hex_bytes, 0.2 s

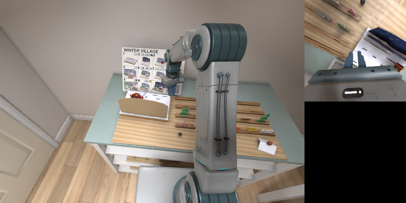R 112 590 557, 6 99 -12, -89 0 -45, 14. Base. Camera 1542, 0 77 64, 100 0 0

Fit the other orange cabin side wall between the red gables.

99A63A83484F80365EDFC800800800
